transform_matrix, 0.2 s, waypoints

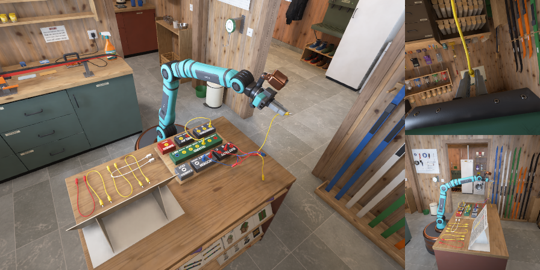R 810 452 458, 79 57 -25, -59 81 0, 12. Base. Camera 1442 -66 979, -71 20 -67, 23 97 4
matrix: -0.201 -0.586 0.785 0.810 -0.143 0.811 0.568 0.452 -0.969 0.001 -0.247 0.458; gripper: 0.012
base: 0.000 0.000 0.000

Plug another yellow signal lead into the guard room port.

matrix: -0.208 -0.571 0.794 0.815 -0.148 0.821 0.552 0.438 -0.967 -0.003 -0.255 0.466; gripper: 0.000
